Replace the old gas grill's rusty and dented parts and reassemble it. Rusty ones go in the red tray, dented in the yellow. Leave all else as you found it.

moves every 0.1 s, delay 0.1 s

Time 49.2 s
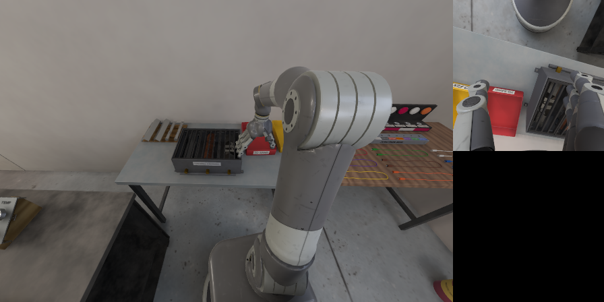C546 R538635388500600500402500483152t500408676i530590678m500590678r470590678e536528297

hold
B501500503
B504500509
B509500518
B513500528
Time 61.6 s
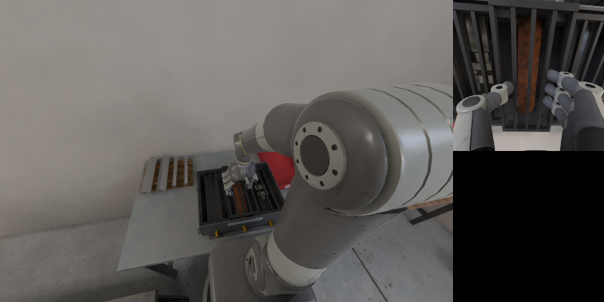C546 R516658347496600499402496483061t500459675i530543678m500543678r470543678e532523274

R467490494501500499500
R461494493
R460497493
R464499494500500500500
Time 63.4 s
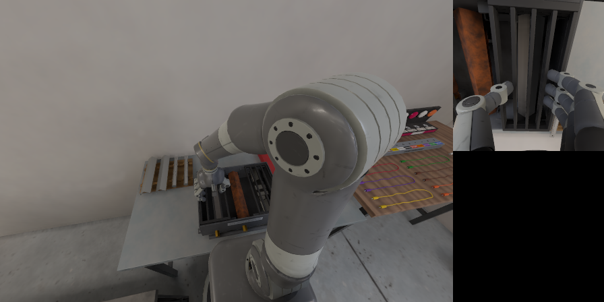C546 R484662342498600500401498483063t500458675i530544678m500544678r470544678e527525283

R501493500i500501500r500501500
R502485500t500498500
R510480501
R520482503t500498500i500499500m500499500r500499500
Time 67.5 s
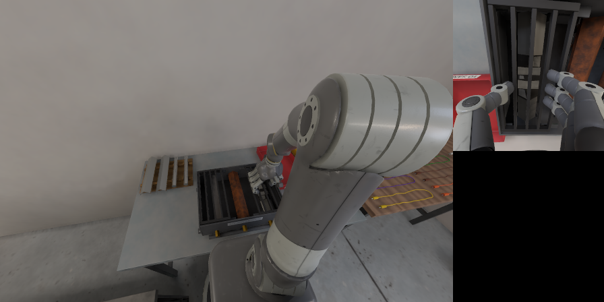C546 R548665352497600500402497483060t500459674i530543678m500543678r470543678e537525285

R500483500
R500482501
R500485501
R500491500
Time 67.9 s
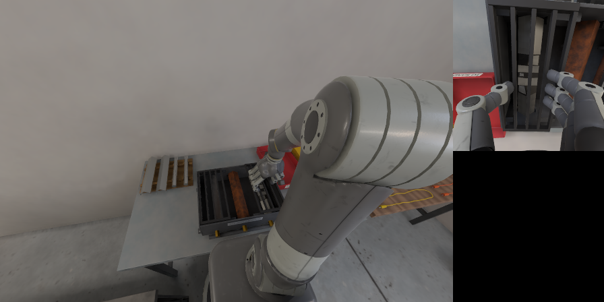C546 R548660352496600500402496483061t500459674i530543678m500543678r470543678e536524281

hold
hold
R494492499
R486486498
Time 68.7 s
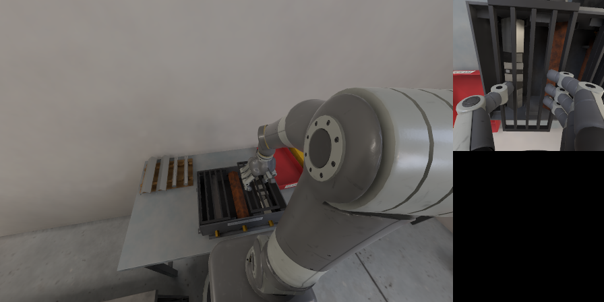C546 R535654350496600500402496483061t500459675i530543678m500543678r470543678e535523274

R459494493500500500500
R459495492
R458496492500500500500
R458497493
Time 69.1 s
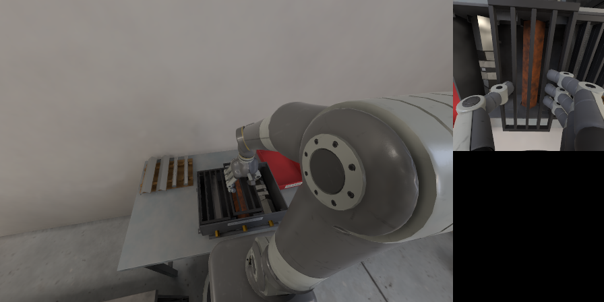C546 R516653347497600500401497483061t500459675i530543678m500543678r470543678e533523270

R458497493
R458497493
R458498493
R460499493500500500500
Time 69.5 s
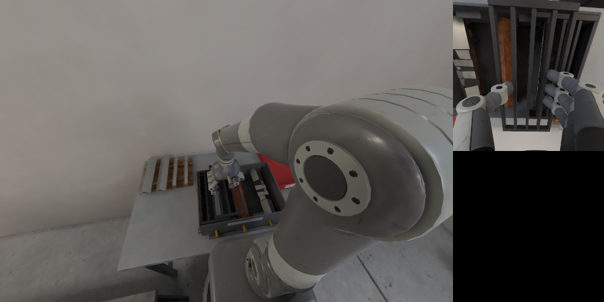C546 R497652344498600500401498483061t500459675i530543678m500543678r470543678e531523272

R466500494
R472500495
R479501496
R483501497
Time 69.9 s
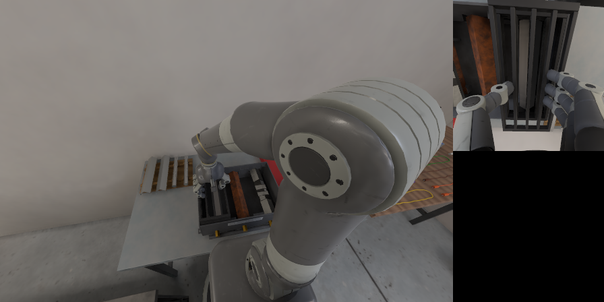C546 R483654341499600500401499483061t500459675i530543678m500543678r470543678e528524277

R486503497
R489506498
R494507499
R498508499t500522495i500488498m500488498r500488498
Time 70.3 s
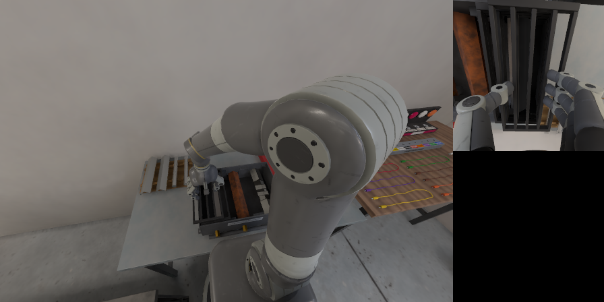C546 R477657341498600500401498483061t500459675i530543678m500543678r470543678e526524281

R500505499t500508499i500496500m500496500r500496500
Rt500499500i500501500m500501500r500501500
Rt500499500i500501500m500501500r500501500
Ri500501500m500501500r500501500
hold
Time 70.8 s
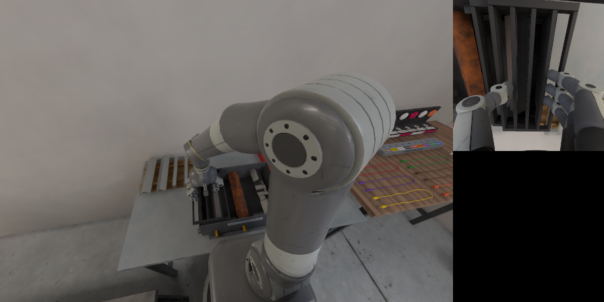C546 R477659341498600500401498483062t500458675i530544678m500544678r470544678e525525283

hold
R501493500i500501500
R502485500t500499500m500501500
R508480501
R518481503500500499500t500496500i500501500m500501500r500501500
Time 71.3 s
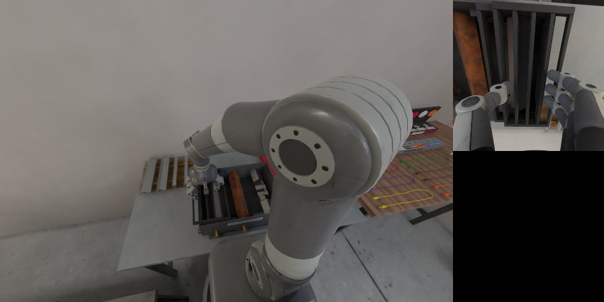C546 R478654341498600500401498483064t500457675i530545678m500545678r470545678e526524280

R531485506500500498500
R542491507500500497500t500496501
R549495508500500497500
R551498509500500497500t500498501
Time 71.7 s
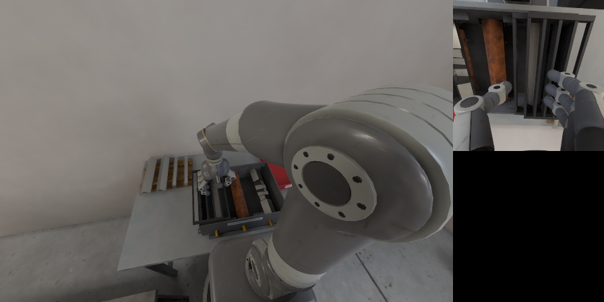C546 R493649343500600500401500483068t500453675i530545678m500545678r470545678e530523272

R552500509500500497500
R552501509501500497500
R552502509501500496500
R551504509500500496500
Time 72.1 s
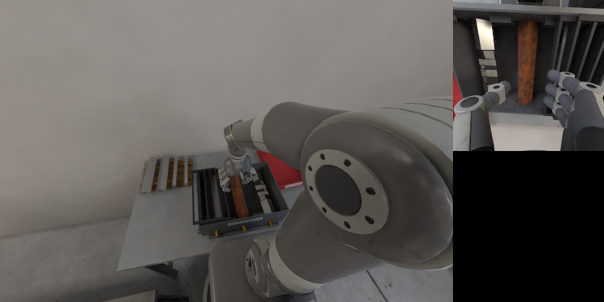C546 R516649347504600501402504483070t500452676i530545678m500545678r470545678e533523268

R548506509500500497500
R545509508500500497500
R540513507501500497500
R533518506501500497500
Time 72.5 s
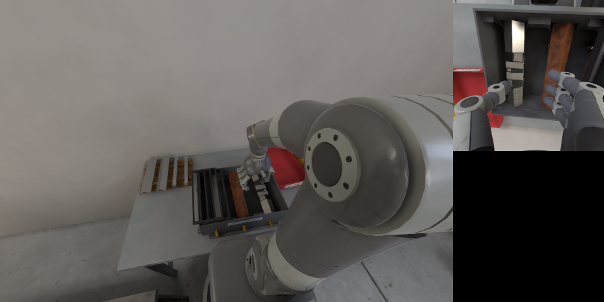C546 R537652351507600501402507483070t500452676i530545678m500545678r470545678e534523271

R521524504
R510527502
R504523501
R502517500
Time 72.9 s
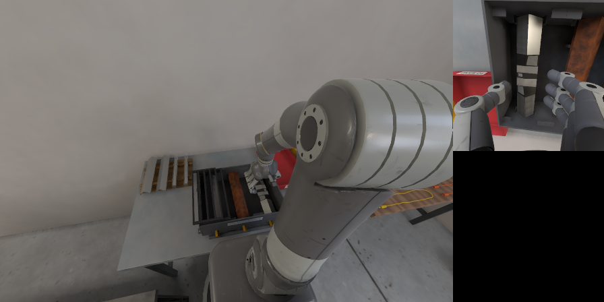C546 R545663352509600501402509483070t500452676i530545678m500545678r470545678e535524280

R501509500
hold
hold
hold
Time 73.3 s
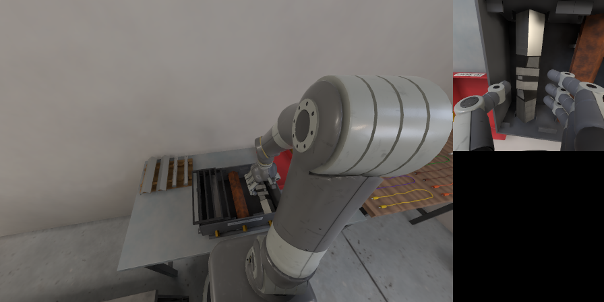C546 R545666352509600502402509483070t500452676i530545678m500545678r470545678e535525284

hold
R500509500
R500517500
R500520500
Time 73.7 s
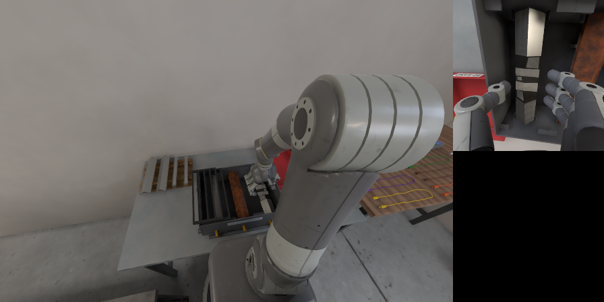C546 R545669352509600502402509483070t500452676i530545678m500545678r470545678e535525286

R500519500
R500515499
R500511500t500504500i500496500m500496500r500496500
R500506500t500512500i500488500m500488500r500488500
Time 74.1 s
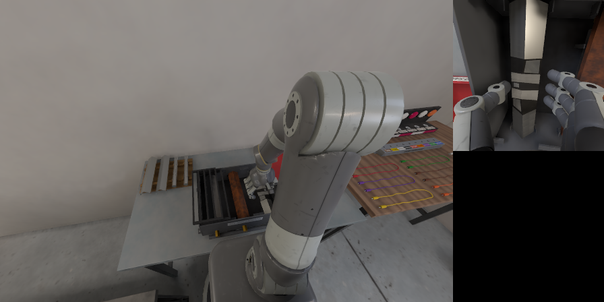C546 R545676352509600501402509483070t500452676i530545678m500545678r470545678e535527293

R500503500t500508500i500488500m500488500r500488500
Rt500498500i500488500m500488500r500488500
Rt500503500i500501500m500501500r500501500
Rt500514497i500499499m500499499r500499499
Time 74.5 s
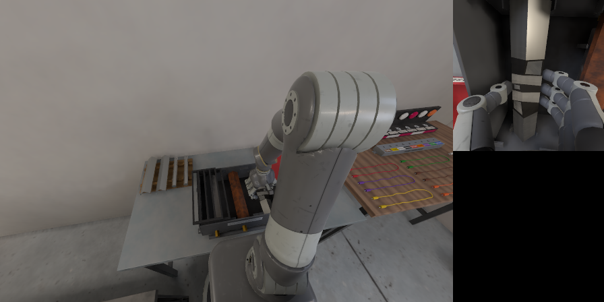C546 R545677352509600502402510483054t500455676i530533678m500533678r470533678e535527295

Rt500526493i500493497m500493497r500493497
R499499500t500532490i500488496m500488496r500488496
R498493500t500529491i500489497
R498486499t500532491i500486497m500486497r500486497
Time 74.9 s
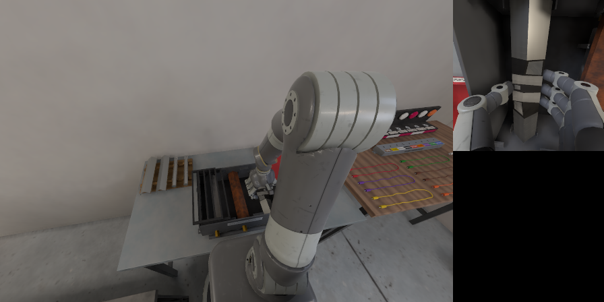C546 R546677352510600502402510483050t500459675i530533677m500533677r470533677e535527295

R498479499t500531491
R499475500
R500468501t500529491i500484496m500483496r500483496
R501463501
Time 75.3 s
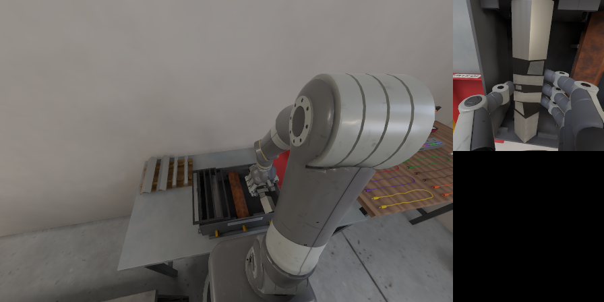C546 R545668352509600502402510483050t500461675i530535678m500535678r470535678e535525287

R509465505
R520473513
R530483520499500501500
R536490523
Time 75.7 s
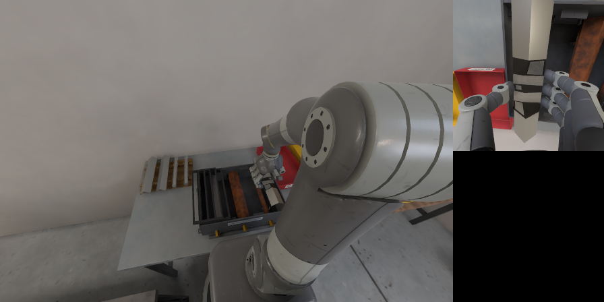C546 R551654356509600502402509483050t500461675i530535678m500535678r470535678e535524277

R540493525
R542495527500500501500
R544497527500499501500
R545498527
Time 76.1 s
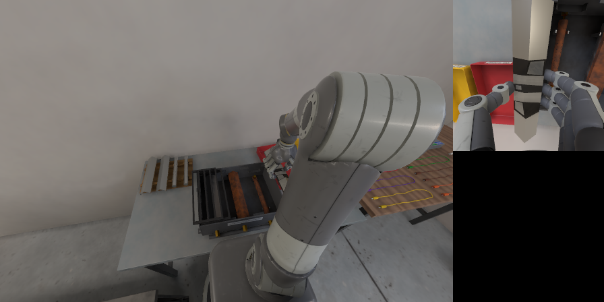C546 R567651366507600501402507482050t500461675i530535678m500535678r470535678e539525288

R543498528500499500500
R543499527e520512528
R541500525501500501500e521513525
R536500522501500501500
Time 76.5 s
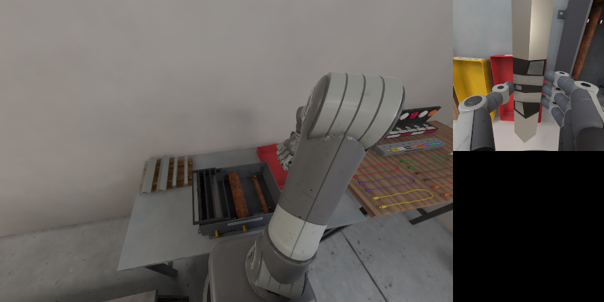C546 R589651379506600500402506481050t500461675i530535678m500535678r470535678e546530302

R526499517
R517500511
R509500505
hold
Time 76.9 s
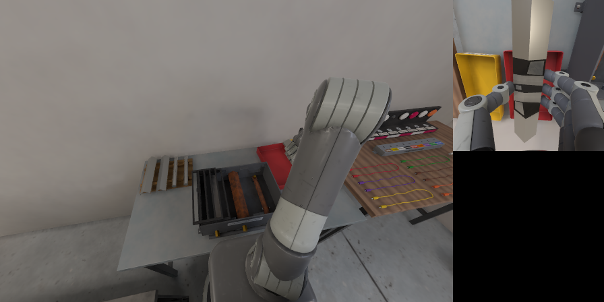C546 R599651386505600500402505481050t500461675i530535678m500535678r470535678e552535310

hold
hold
hold
B505500500
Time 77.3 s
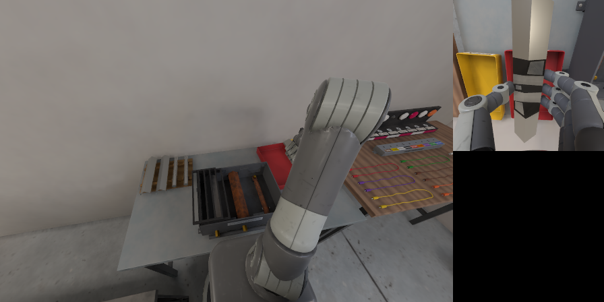C546 R599651386505600501402505481050t500461675i530535678m500535678r470535678e552535310

B514500500
B518500500
B513500500
hold
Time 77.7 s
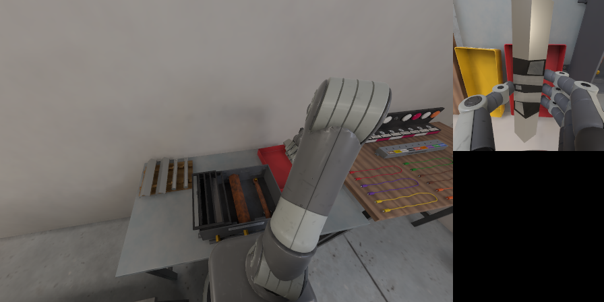C546 R599652386505600501402505481050t500461675i530535678m500535678r470535678e553535308

hold
hold
hold
hold
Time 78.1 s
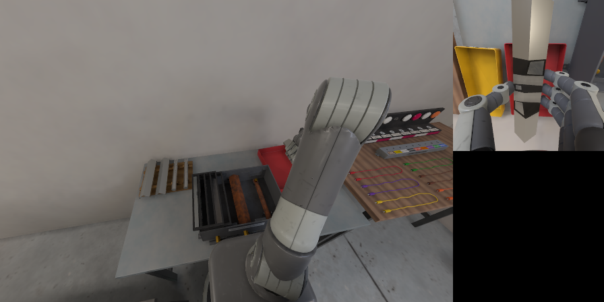C546 R599651386505600501402505481050t500461675i530535678m500535678r470535678e552535310

hold
R506496504
R513493509
R524493514
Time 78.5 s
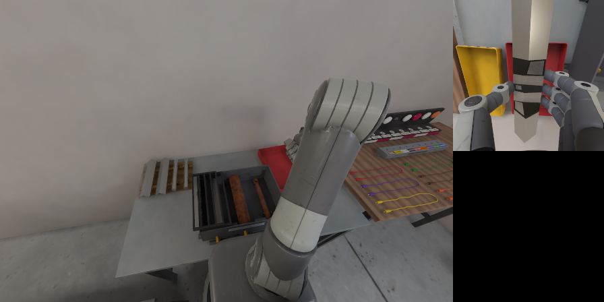C546 R601650387505600501402505481050t500461675i530535678m500535678r470535678e553535311

R532496519
R538498525
R541500527
R542503526
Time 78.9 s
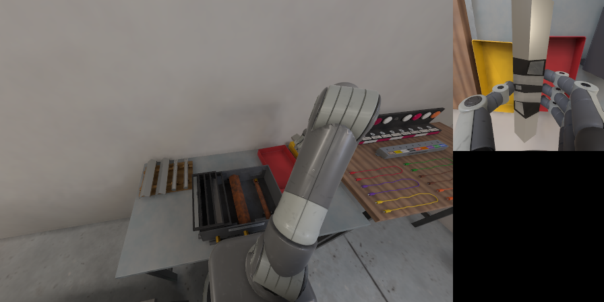C546 R616649397505600500402505481050t500461675i530535678m500535678r470535678e560542318

R542506526
R542509526t500528492i500483496
R541513526
R539519524
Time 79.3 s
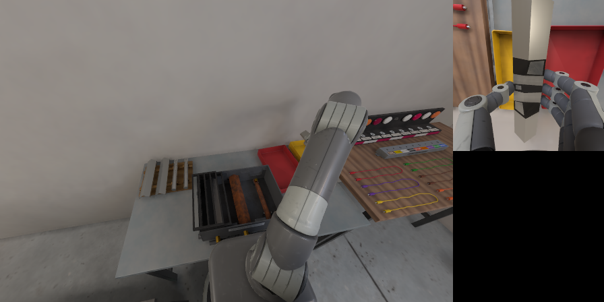C546 R632652407504600500402504481050t500461675i530535678m500535678r470535678e572557330

R536525523
R530532520
R525537516
R516538511
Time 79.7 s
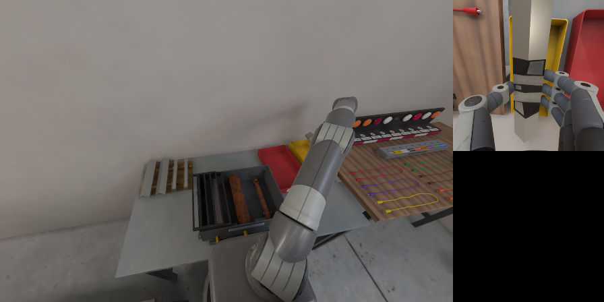C546 R649665417504600500402504481050t500461675i530534678m500534678r470534678e584580340

R509536507
R504526504
R501516502
R500507500
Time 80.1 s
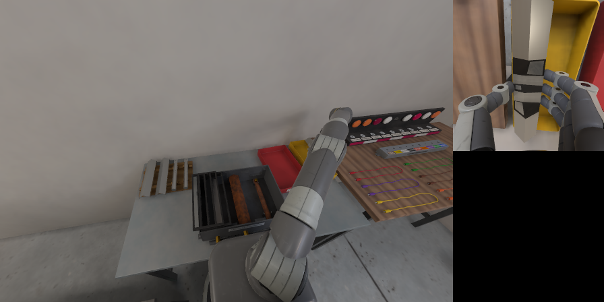C546 R653679420505600501402505481050t500461675i530534678m500534678r470534678e589595343

hold
hold
hold
hold
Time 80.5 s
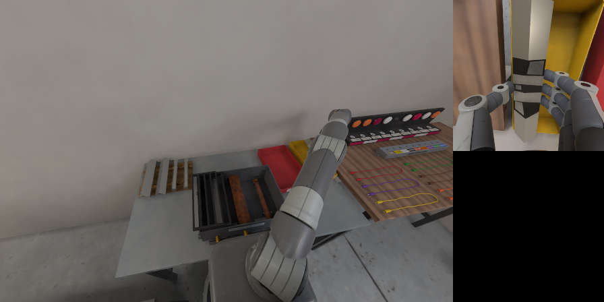C546 R653680420505600501402505481050t500461675i530534678m500534678r470534678e589595343

R493499499500500501500
R485500498
R482504497501500501500
R483510497501500501500
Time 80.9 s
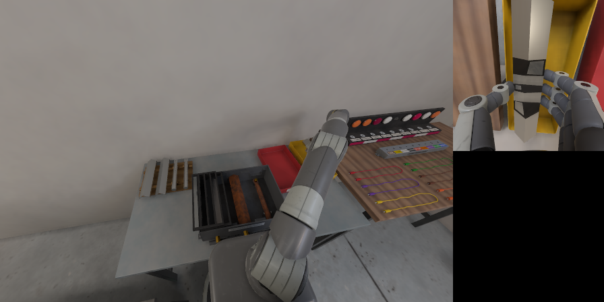C546 R649681420504600501402504481050t500461675i530534678m500534678r470534678e588592343

R491517498
R497522500
R499520500
R500515499
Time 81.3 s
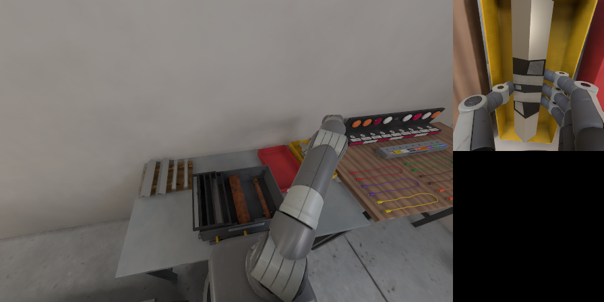C546 R646688419503600502402504481050t500461675i530534678m500534678r470534678e586589343

R500510500
R500509500t500521495i500487497m500487497r500487497
R500506500t500507499i500496499m500496499r500496499
Rt500499500i500501500m500501500r500501500
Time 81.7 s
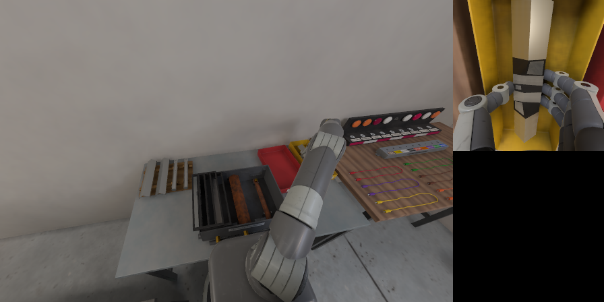C546 R645694419503600502402503481050t500461675i530534678m500534678r470534678e587592343

Rt500498500i500502500m500502500r500502500
Rt500498500i500503500m500503500r500503500
Rt500498500i500503500m500503500r500503500
R500501499t500499500i500504500m500504500r500504500
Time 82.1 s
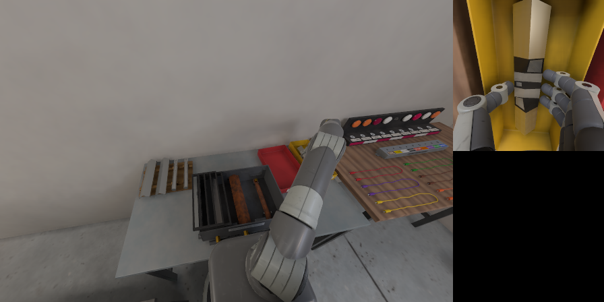C546 R646694419503600502402504481055t500458676i530537678m500537678r470537678e587593344

R500500499
R500492500
R500483500
R500476500
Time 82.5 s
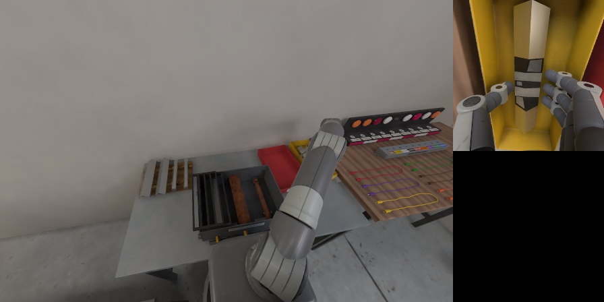C546 R646692419503600502402504481059t500458676i530540678m500540678r470540678e587592343

R499471500
R498463499500500501500
R496458497
R491457494e490473494
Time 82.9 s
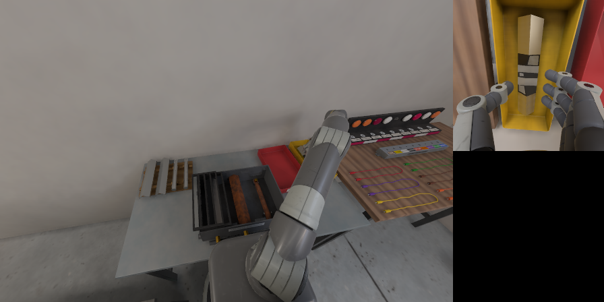C546 R645678419503600502402503481059t500458676i530540678m500540678r470540678e586585341

R484460491499500501500e485470493
R476465488499500502500e483466490
R471470484499501503500t500497500i500503500m500503500r500503500
R466475480499501503500
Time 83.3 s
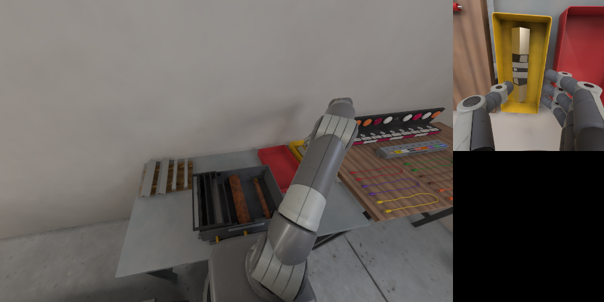C546 R637661414501600502402501481059t500458676i530540678m500540678r470540678e579571337

R460480477498500504500
R456484475498500504500
R454488474498500504500
R452491474498500504500
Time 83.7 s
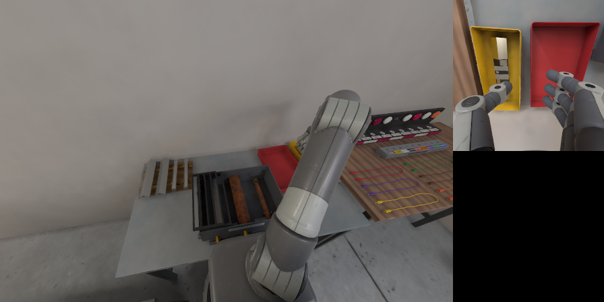C546 R619652404496600501402497482064t500455676i530543678m500543678r470543678e570554328

R452495474498501504500
R452498473498501505500
R453499473498500505500
R457500475499500504500
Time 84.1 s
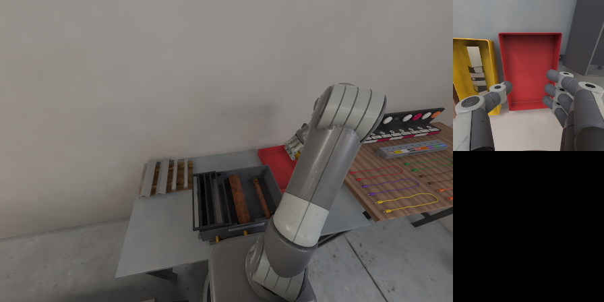C546 R598650392490600499402490483064t500455676i530543678m500543678r470543678e560541317

R461501479499500503500
R471501484498500503500
R482501490
R492502496
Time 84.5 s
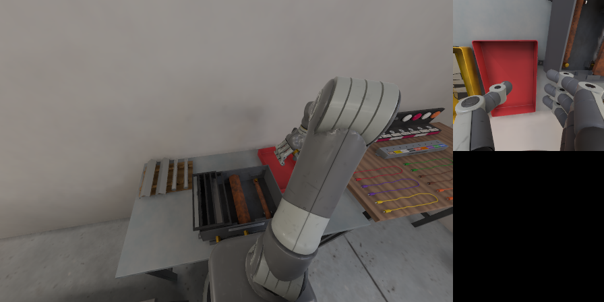C546 R583650384487599498402487483064t500455676i530543678m500543678r470543678e553534308

R498501499500500501500
R500500500
hold
B499500500
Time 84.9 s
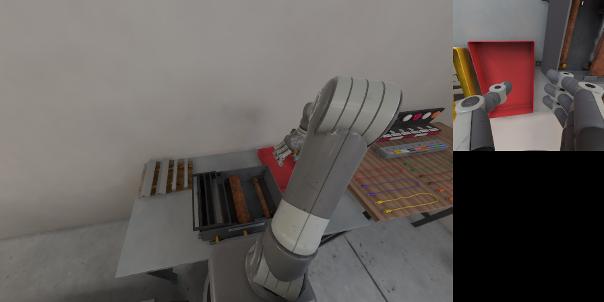C546 R581651383486599498403486483064t500455676i530543678m500543678r470543678e553534307

B493500500
B485500500
B483500500
B490500500
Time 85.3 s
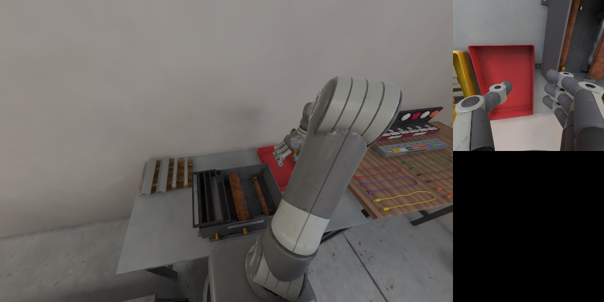C546 R581651383486599498403486483064t500455676i530543678m500543678r470543678e553534309

hold
hold
hold
hold
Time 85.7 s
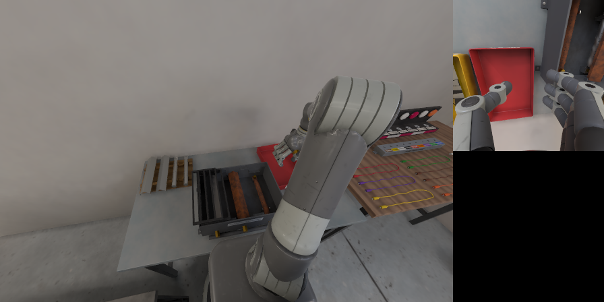C546 R581651383486599498403486483064t500455676i530543678m500543678r470543678e553534307

hold
hold
R495494497
R489488493
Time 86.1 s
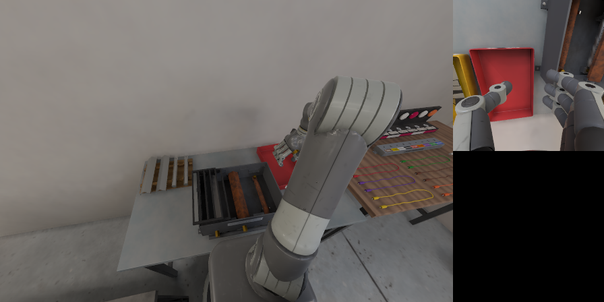C546 R581651383486599498403486483064t500455676i530543678m500543678r470543678e553534307

R477488487
R467491481
R460495477
R456498475
